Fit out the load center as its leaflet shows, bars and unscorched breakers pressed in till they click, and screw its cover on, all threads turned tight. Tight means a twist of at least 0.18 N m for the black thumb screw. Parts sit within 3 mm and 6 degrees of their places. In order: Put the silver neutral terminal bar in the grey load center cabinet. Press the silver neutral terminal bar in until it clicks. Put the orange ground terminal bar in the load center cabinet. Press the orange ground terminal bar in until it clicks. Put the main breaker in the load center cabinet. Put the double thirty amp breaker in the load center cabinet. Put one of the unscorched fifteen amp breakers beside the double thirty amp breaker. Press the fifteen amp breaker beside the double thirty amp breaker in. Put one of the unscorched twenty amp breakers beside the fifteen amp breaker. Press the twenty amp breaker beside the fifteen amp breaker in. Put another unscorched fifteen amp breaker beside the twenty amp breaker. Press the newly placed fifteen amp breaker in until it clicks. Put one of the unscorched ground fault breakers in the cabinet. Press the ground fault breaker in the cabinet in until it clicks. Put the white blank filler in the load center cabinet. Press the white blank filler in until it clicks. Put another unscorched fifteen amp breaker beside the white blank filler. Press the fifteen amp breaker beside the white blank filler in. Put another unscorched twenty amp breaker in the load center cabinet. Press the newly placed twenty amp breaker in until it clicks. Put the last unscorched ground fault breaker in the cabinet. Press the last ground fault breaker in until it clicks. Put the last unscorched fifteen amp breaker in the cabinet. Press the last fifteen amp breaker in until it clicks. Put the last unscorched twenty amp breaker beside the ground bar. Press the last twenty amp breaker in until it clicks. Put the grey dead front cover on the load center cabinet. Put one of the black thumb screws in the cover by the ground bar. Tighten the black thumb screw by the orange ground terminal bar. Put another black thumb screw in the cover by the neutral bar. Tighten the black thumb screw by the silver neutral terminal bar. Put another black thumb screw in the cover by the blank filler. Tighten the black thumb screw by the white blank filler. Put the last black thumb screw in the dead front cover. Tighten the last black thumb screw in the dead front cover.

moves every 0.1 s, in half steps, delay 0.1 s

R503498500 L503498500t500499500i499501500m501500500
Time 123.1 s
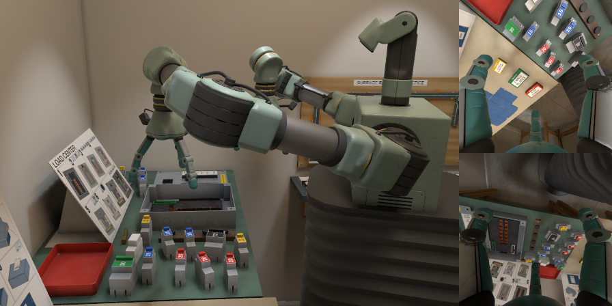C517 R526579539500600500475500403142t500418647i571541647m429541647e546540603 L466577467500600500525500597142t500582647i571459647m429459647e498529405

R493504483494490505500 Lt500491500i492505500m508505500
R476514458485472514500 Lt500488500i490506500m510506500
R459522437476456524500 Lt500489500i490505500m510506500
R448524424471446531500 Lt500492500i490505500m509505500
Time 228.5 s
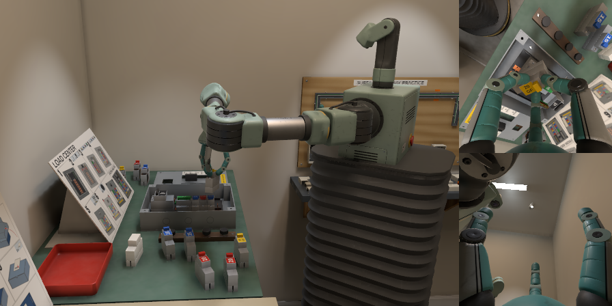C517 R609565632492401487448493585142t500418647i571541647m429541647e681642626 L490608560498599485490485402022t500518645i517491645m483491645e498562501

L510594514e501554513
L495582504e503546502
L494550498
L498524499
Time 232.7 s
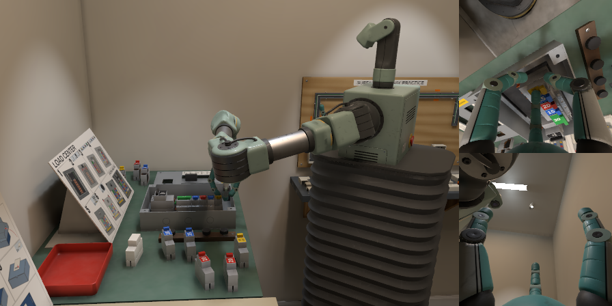C517 R610566632492401487448493585142t500418647i571541647m429541647e681643627 L497628561499600501507501400032t500524647i521488647m479489646e502577491

L504530498m498497502
L503526495497500498500m496495504
Lm496494505
Lm495493506
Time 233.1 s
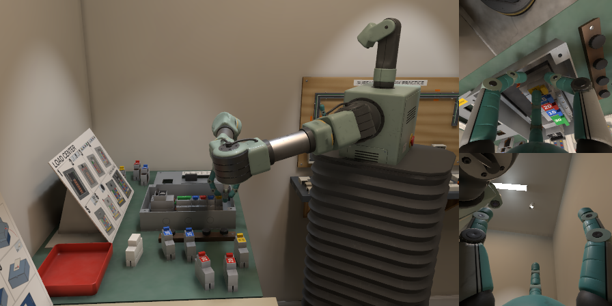C517 R610566632492401487448493585142t500418647i571541647m429541647e680643627 L497630561497600501507502400032t500525646i522487647m481491642e503578491

Lm494493507
Lm493492507
L508520496m493491508
L510506497m492490508
L511490495t500502500i502499500m489488508
L508476496m489488507
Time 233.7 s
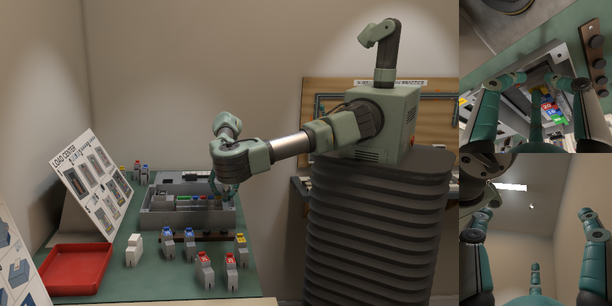C517 R610566632492401487448493585142t500418647i571541647m429541647e680643627 L497629561498600501508501400033t500525646i522487647m479490645e502577491

L497464490498506496500m490488505
L471458472500526497500
L449456447498550499500m503504497
L432468430498582499500m506507496
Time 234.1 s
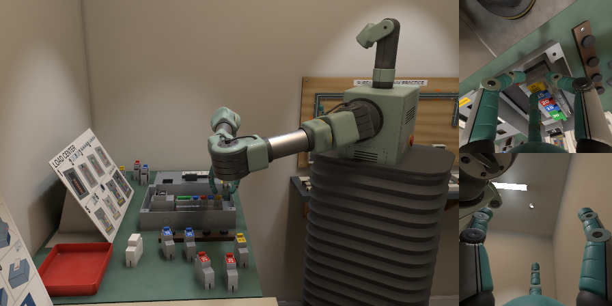C517 R609566632492401487448493585142t500418647i571541647m429541647e680643627 L495624558500600500499500400045t500527646i524486647m469478651e503572488

L427480424500606500500m506507496
L425490425500620500500
L427496427500626500500
L427496429500630500500
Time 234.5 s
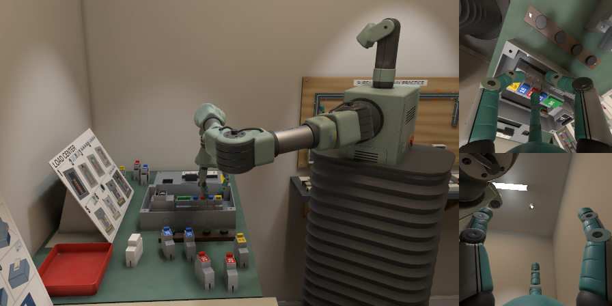C517 R610565632492401487448492585142t500418647i571541647m429541647e681643627 L482621546500600500443500418039t500527646i524486647m476486647e506566479

L427496429500630500500
L429496428500630503500e511472478
L430496429500626503500e508472481
L430496429500624503500
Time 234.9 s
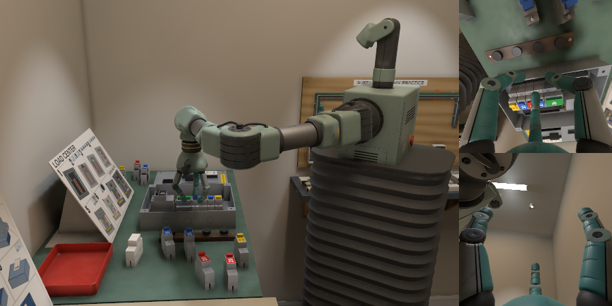C517 R609565632492401487448492585142t500418647i571541647m429541647e681643627 L471621535501600500405501470039t500527646i524486647m476486647e508562475

L431498432500624500500
L431496432500624500500
L431496432499624502500
L431496432500624503500
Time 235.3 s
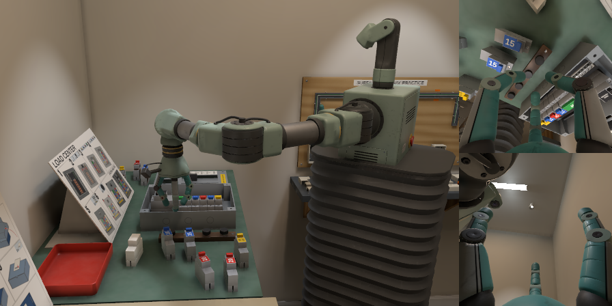C517 R609565632492401487448493585142t500418647i571541647m429541647e681643627 L457621522501600500413501549039t500527646i524486647m476486647e508559474

L432498433500622503500
L434500434499620502500
L431508432499612502500
L429518430499600502500
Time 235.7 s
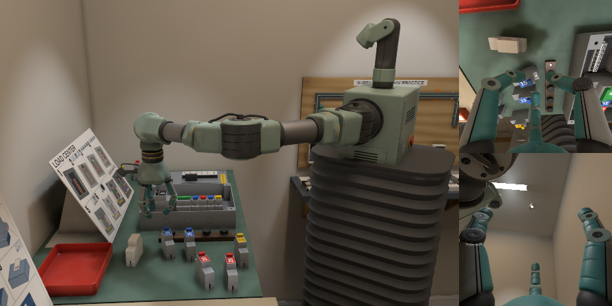C517 R609565632492401487448493585142t500418647i571541647m429541647e681643627 L445621510501600500465500594039t500527646i524486647m476486647e506557478

L444530441499572502500
L463536459499544502500
L484528481
L496514492
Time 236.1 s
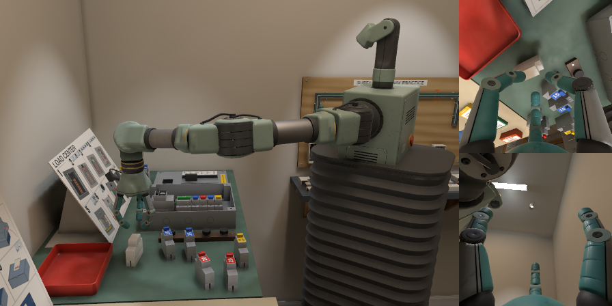C517 R609566632492401487448493585142t500418647i571541647m429541647e681643627 L436627501501600500504500600039t500527646i524486647m476486647e503560484

L501502498
hold
hold
hold
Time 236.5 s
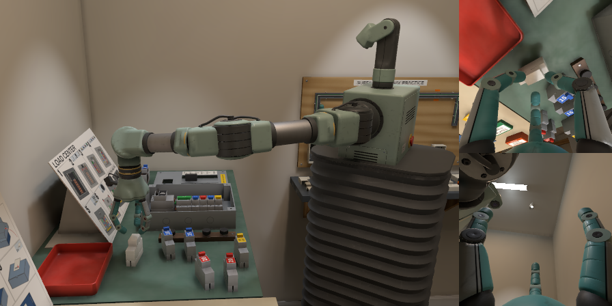C517 R609566632492401487448493585142t500418647i571541647m429541647e681643627 L435628500500600500506500600039t500527646i524486647m476486647e503560484

hold
hold
hold
L505496503
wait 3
L504512498502502501500
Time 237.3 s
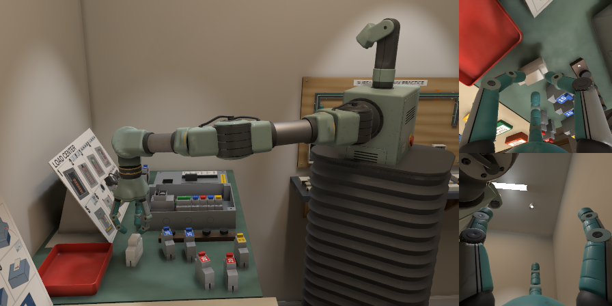C517 R609566632492401487448493585142t500418647i571541647m429541647e681643627 L435628501500600500506500600039t500527646i524486647m476486647e503560484

L504528498
L505536496
L504532501t500496500i496502500m504502500
L504518501t500488500i490506500m511506500
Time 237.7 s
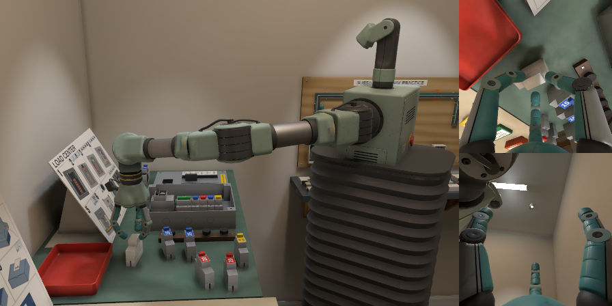C517 R609566632492401487448493585142t500418647i571541647m429541647e681643627 L435633500500600500507500600038t500527646i524486647m476486647e503562484

Lt500491500i492505500m508505500
Lt500496498i494503497m506504497
Lt500492496i488507493m512507493
Lt500487493i481510489m519510489
